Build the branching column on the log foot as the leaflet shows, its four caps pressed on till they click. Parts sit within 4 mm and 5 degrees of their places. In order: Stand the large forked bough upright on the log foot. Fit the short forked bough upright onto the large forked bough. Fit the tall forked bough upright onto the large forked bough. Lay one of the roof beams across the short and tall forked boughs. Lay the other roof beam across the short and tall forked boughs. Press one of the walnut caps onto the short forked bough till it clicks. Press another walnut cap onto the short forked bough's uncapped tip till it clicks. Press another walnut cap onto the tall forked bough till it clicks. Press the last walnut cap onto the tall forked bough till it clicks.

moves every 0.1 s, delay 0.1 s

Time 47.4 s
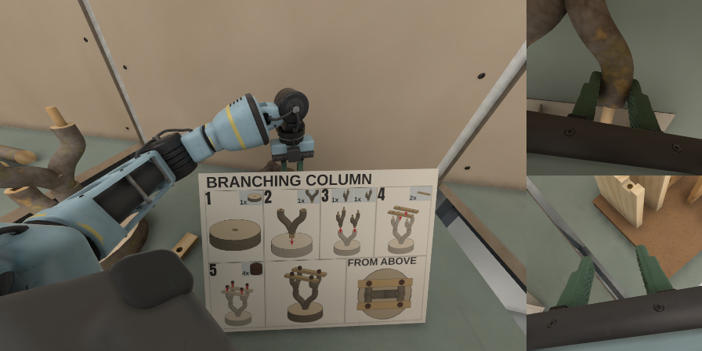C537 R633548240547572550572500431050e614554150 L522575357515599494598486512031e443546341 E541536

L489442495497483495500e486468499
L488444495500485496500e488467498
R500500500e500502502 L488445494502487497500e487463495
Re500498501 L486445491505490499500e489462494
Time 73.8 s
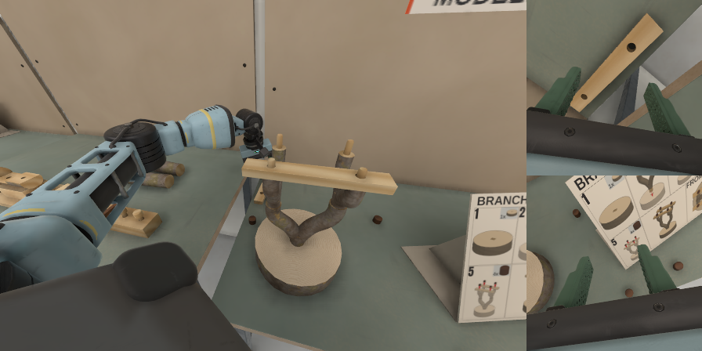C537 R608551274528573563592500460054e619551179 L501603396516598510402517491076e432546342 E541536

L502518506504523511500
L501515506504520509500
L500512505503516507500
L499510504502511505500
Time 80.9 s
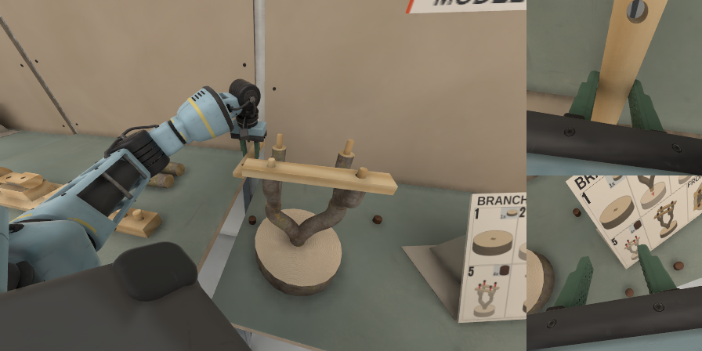C537 R608551274528573563592500460054e617561186 L490580392505599515404501528035e428551341 E541536

hold
L500501500
hold
L504494499498497497500
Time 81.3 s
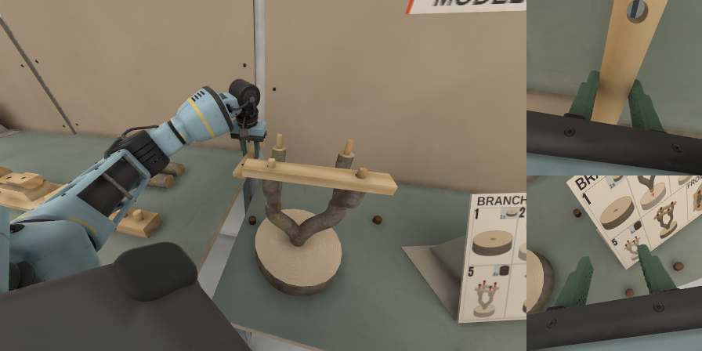C537 R608552274528573563592500460054e617562186 L490580392505599515404501528035e428551341 E541536

L509483497495492493500
L515473496493487489500
L520466495491484485500
L522461494490482483500
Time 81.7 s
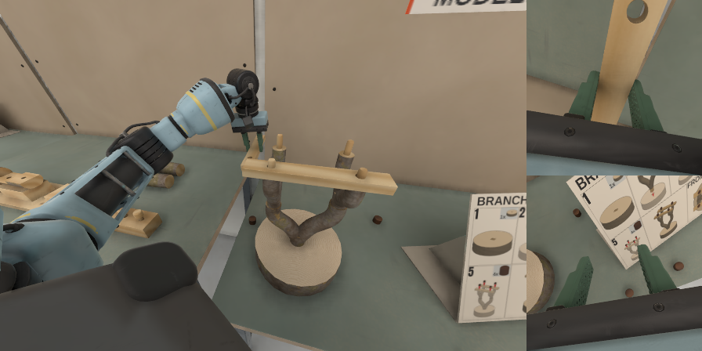C537 R608552274528573563592500460054e617562186 L497569390519598506402518509035e432548342 E541536

L523459494490481482500
L523459495490481482500
L522460497489481482500
L522462498488481482500
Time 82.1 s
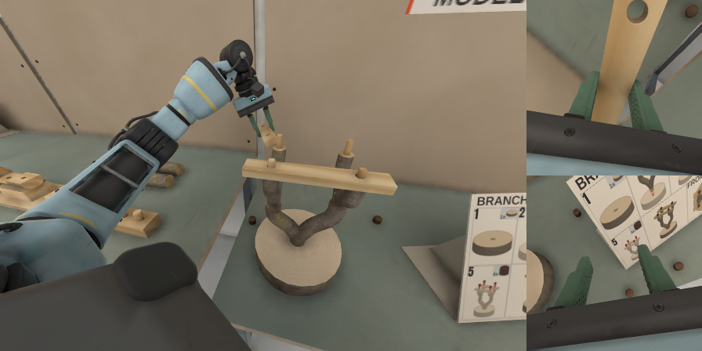C537 R608552274528573563592500460054e617562186 L506551388544590500413543476035e436544343 E541536

L521465499488482482500
L519469501487483482500
L518471503486483482500
L516475505485483482500
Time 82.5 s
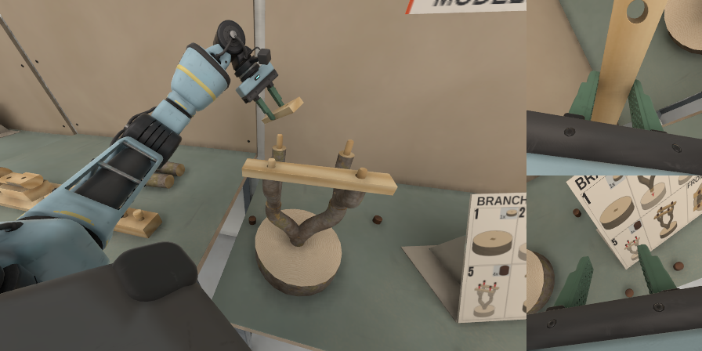C537 R608552274528573563592500460054e617562186 L515537388567574497437555445035e438543343 E541536

L515478507485484482500
L514482509484486481500
L513485510483486481500
L511488512482487482500
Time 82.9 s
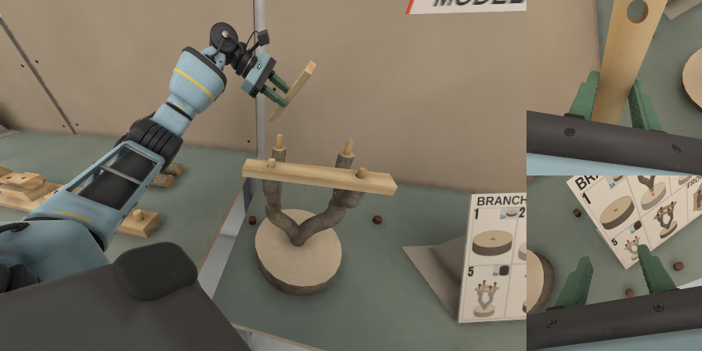C537 R608552274528573563592500460054e617562186 L521529392585553499467551420035e438546343 E541536

L509489513482488482500
L509491514482488482500
L509492515482487482500
L508492514482487482500
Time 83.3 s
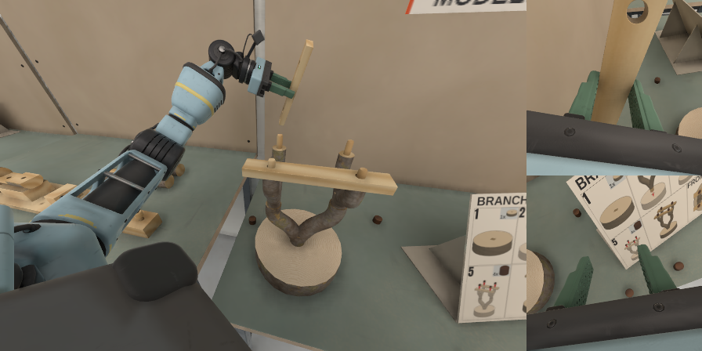C537 R608552274527573563592500460054e617562186 L525524398596528504495530405035e438553342 E541536

L507492513482487483500
L506493510482486484500
L506494508481485485500
L505495505480484487500
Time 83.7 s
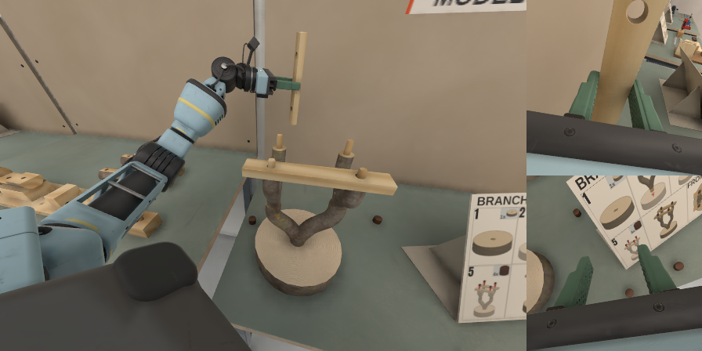C537 R608552274527573563592500460054e617562186 L528521402598508520520500402035e435560341 E541536

L504496502480483488500
L503498499481484490500e488508497
L503499496481485492500
L503500494481485494500
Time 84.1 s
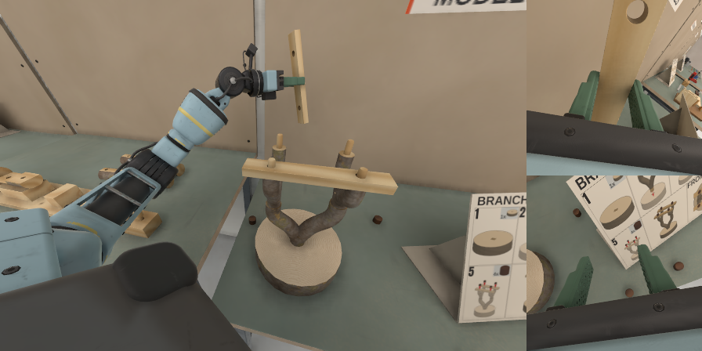C537 R608551274527573563592500460054e617561186 L530520402591503542540468414035e430563340 E541536

L502500491481485496500
L500502489481485497500
L500503485479484497500
L500504482478482498500
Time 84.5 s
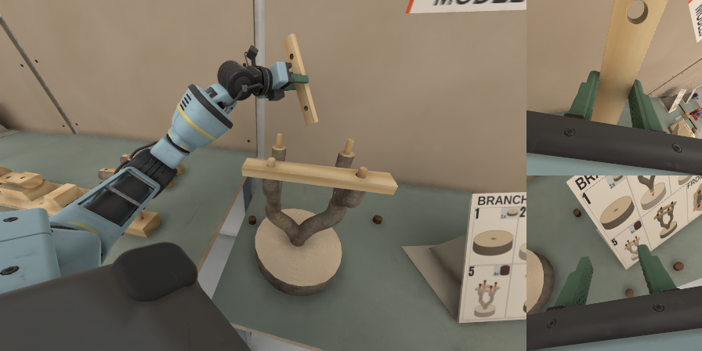C537 R608551274528573563592500460054e617561186 L530521397580513559555444438035e432563340 E541536

L499504479477482500500
L499504477476483501500
L499505476476483501500
L499506475477483501500
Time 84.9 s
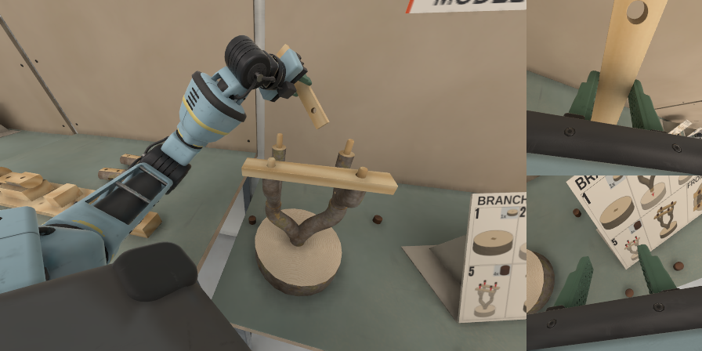C537 R608551274528573563592500460054e617561186 L529523387562536569567429478035e443559342 E541536

L499506474477483502500
L499506473476483502500e522472501
L500506473476483501500e513464501
L498505473477483501500e509463500
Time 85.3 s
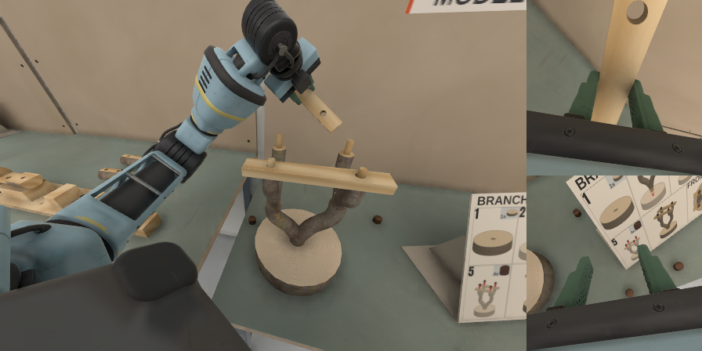C537 R608552274528573563592500460054e617562186 L529526376543562566568430521035e452548342 E541536

L499505472477484501500e511466498
L499504472476483501500e509467497
Re500502502 L499505471476483501500e507467496
L499504471477483501500e502466494
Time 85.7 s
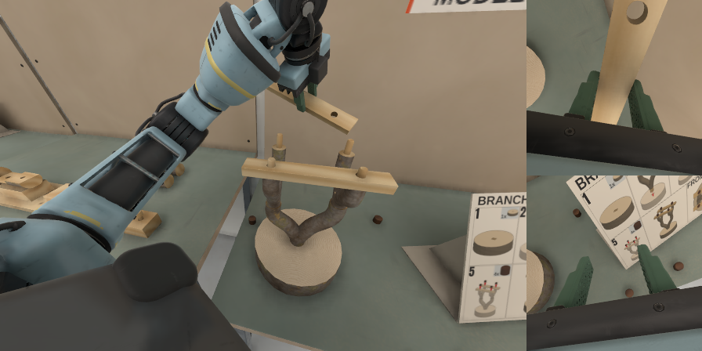C537 R608551274527573563592500460054e617561187 L528527363527583549559446560035e456533341 E541536

L500502471477483500500e500465493
L500503470477483501500e501473493
L500503470477484501500e502479494
L501503470477484500500e502484495
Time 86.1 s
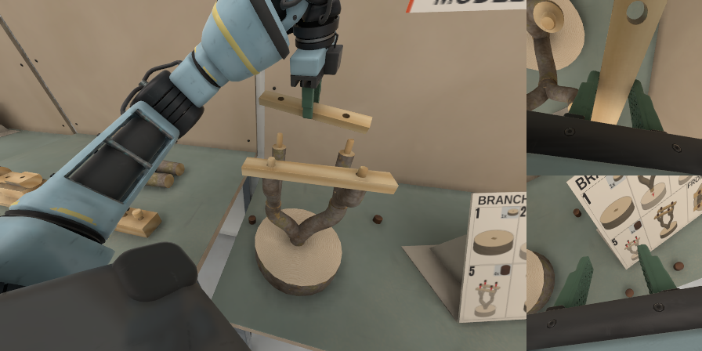C537 R608551274528573563592500460054e617562187 L528529350516596523540473587035e456521338 E541536

L501502472478485500500e501488496
L501502476481487501500e499488496
L501506484488491500500e494491498
L501512492494495500500e492497500
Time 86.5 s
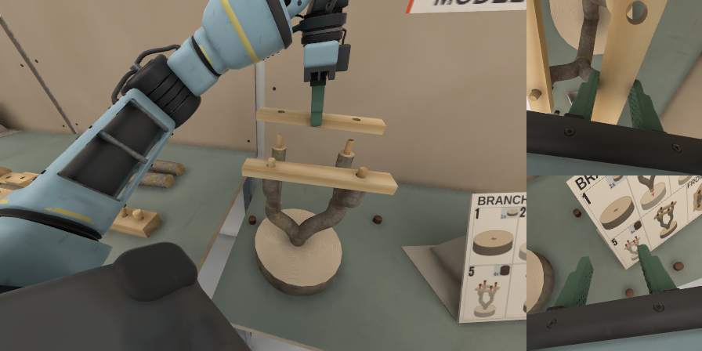C537 R608551274528573563592500460054e617562187 L528531340513599499522498598035e455516336 E541536

L500511497e494500501
L500506499499500500500e495498500
L500503500e496496499
Le497497499
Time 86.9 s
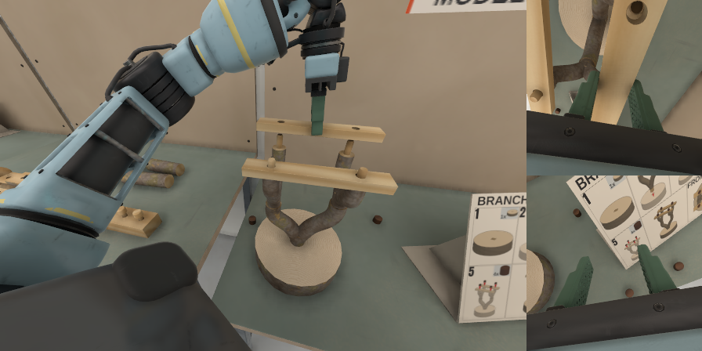C537 R608551274527573563592500460054e617562186 L529535339513599497521500598035e453515336 E541536

hold
hold
hold
L500500500500500499500
L499502501e493497499
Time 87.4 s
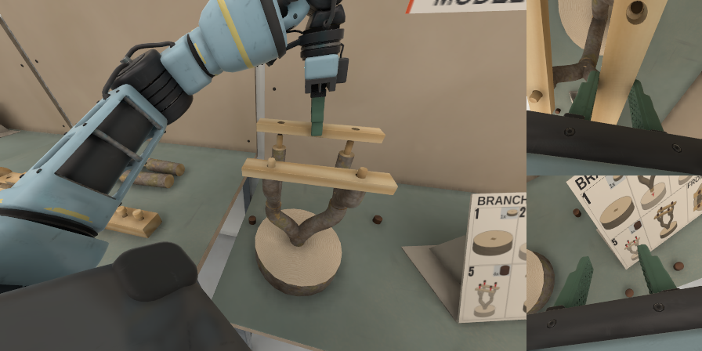C537 R608551274528573563592500460054e617562186 L529535339513599497521500598035e452515336 E541536

L499504502500500498500e492495499
L500504501e493499500
L500505501e496499500
L500506501
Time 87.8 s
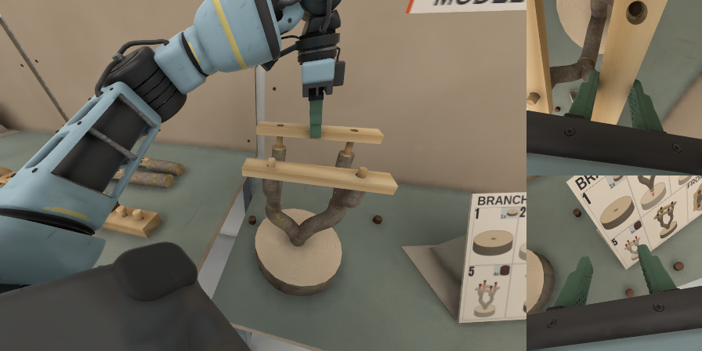C537 R608551274528573563592500460054e617562186 L528537340515599497521500598035e450514336 E541536

L500505500
L500505500
L500505500
L500505500
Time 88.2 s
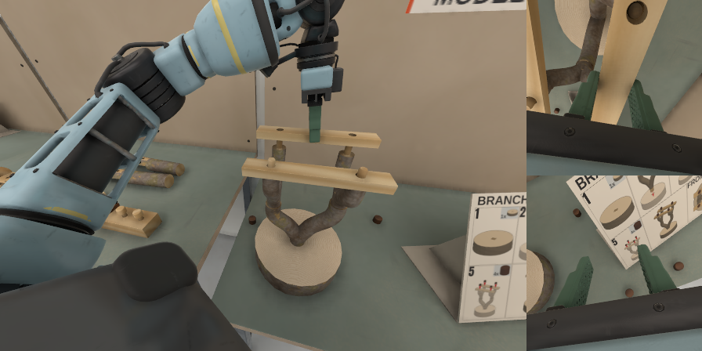C537 R608551274528573563592500460054e617562186 L528539340515599497521500598035e449515336 E541536

L500505500
L500505500
L500505500
L500505500
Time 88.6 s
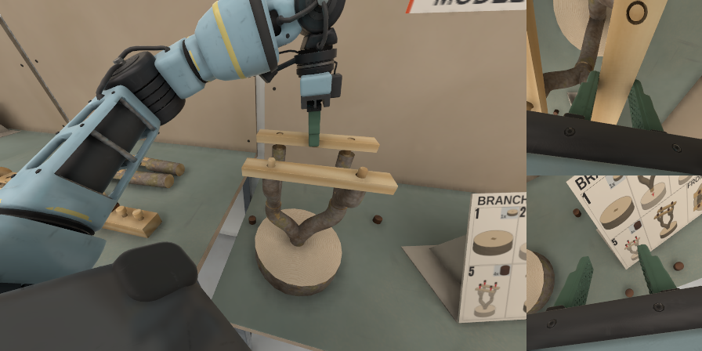C537 R608551274528573563592500460054e617562186 L528541340515599497521500598035e449516337 E541536

L500505500
L500505500
L500505500
L500505500
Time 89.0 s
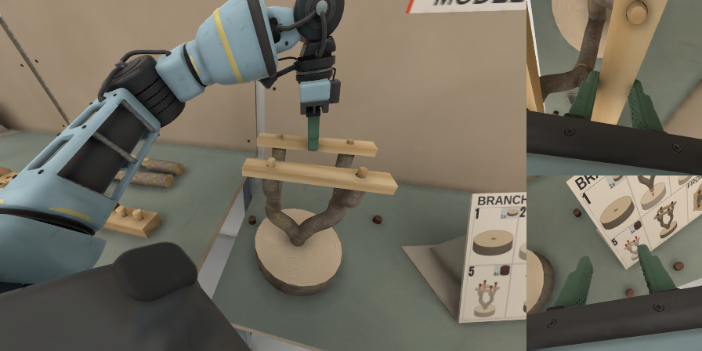C537 R608551274528573563592500460054e617562186 L528544340515599497521500598035e448517337 E541536

L500505500
L500505500
L500504499
L500500500
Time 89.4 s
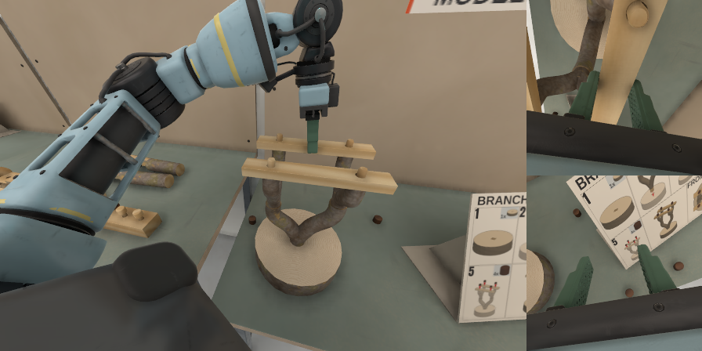C537 R608551274528573563592500460054e617562187 L528545340515599497521500598035e448517338 E541536

hold
hold
hold
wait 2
R499515496499498500500 L500500499500500500519
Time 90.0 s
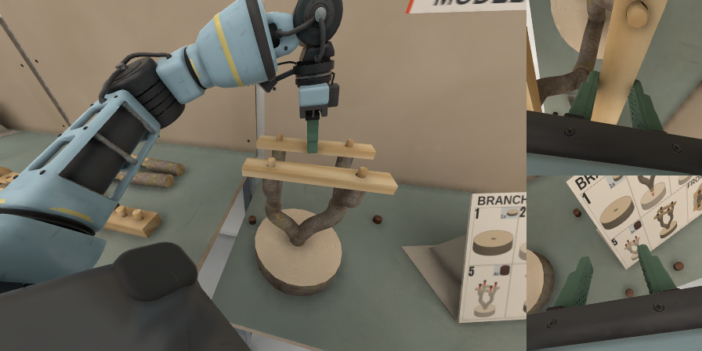C537 R608551274528573563592500460054e617562186 L528545340515599497521500598035e448517338 E541536

R497532492498496500505 L500498499
R496544489498494501500 L499485500
R495551487498493501503 L498472501501502500500
R495556485497493501500 L498474501506511500500
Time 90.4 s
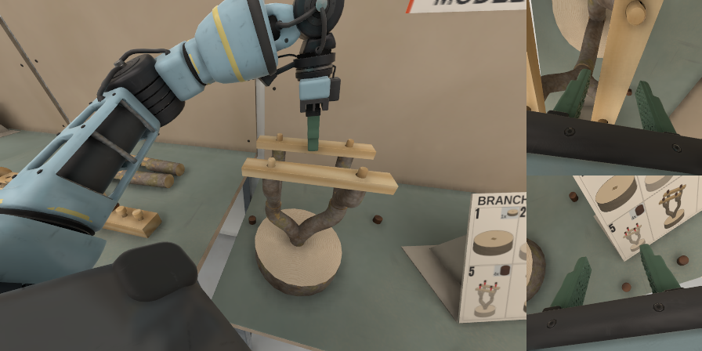C537 R606569270522575563595499468062e616571175 L528538340515599497522499598054e449515336 E541536

R495557484497492501503 L498484501510519502500
R495558485497492501500 L499493502512523502500
R495558485497493501500 L500498502513525502500
R496553486497493501500 L500499503513525502500
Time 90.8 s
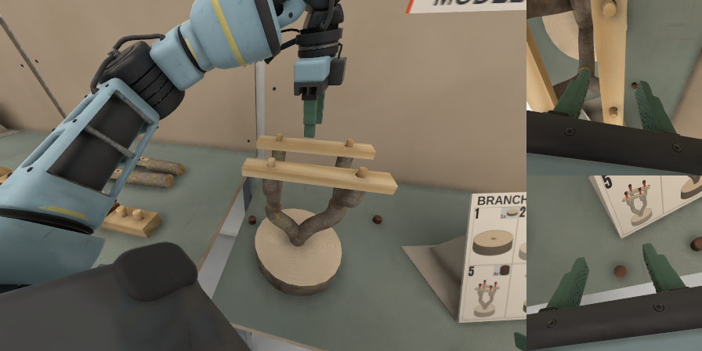C537 R604595263514578561598500479065e611578159 L527534341514599510553484584054e450512336 E541536

R496546487498493501500 L500499502513525503500
R497536490498495500500 L500499502513525503500
R497527493498497500500 L500499502513525502500
R499514496 L501499502513525502500
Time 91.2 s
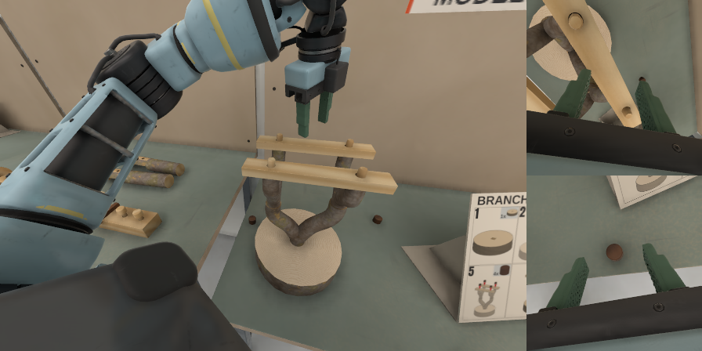C537 R602611259508580560599500486065e608581151 L528534342517596524580473553054e448512336 E541536

L501499502513525502500e491499500
R500500500 L501499501512525502500
L501498501512525503500
L501499501513525503500
